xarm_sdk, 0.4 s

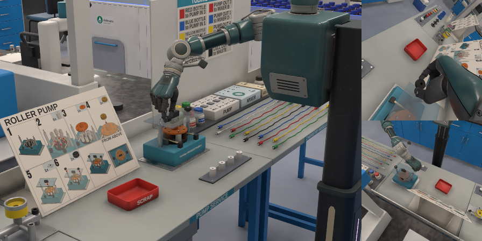R 500 0 181, -1 -1 -100, -12 99 -1, 10, tips 14 30 124, 15 65 125, 6 45 63, -10 43 56, -22 42 51. Base. Camera -528 1342 768, 56 -76 -33, -81 -59 0
arm.set_servo_cartesian([500.5, 0.1, 181.5, -179.3, -0.6, -173.0])
arm.set_gripper_position(86)
arm.move_thumb(14.2, 30.0, 123.8)
arm.move_index(15.0, 64.8, 125.2)
arm.move_middle(6.4, 44.7, 62.8)
arm.move_ring(-10.2, 42.6, 55.8)
arm.move_little(-22.2, 41.6, 51.0)
base.move(0.0, 0.0, 0.0)

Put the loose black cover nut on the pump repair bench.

arm.set_servo_cartesian([478.3, 6.7, 175.1, -178.9, -0.4, -203.9])
arm.set_gripper_position(0)
arm.move_thumb(16.5, 43.9, 119.9)
arm.move_index(17.3, 51.1, 121.1)
arm.move_middle(6.9, 44.7, 62.9)
arm.move_ring(-10.3, 42.8, 55.6)
arm.move_little(-21.5, 41.8, 51.7)
base.move(0.1, 0.1, 0.0)
